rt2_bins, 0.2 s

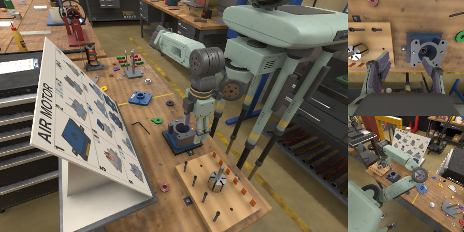R 524 153 98, 0 0 -100, -2 -100 0, 79. Base. Camera 812 504 524, -39 -66 -64, -89 46 7

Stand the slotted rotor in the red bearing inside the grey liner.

0 129 162 139 128 128 128 171 128 128 128
